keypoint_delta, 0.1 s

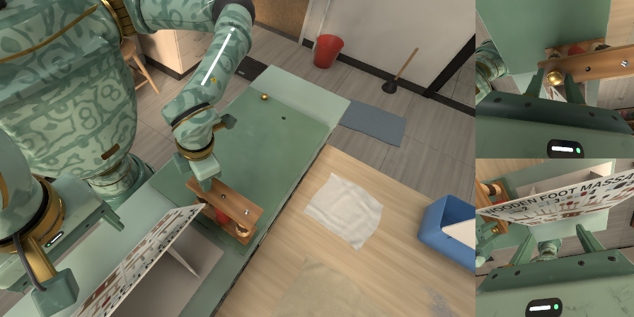R -191 361 80, 0 100 0, -58 0 -82, 80. L -62 503 272, 0 100 0, 51 0 -86, 40. Base. Camera 1552, 4 84 55, 100 -4 0

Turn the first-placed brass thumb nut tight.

R500500500500500500500500500 L500500500520500522479500480 B500500500
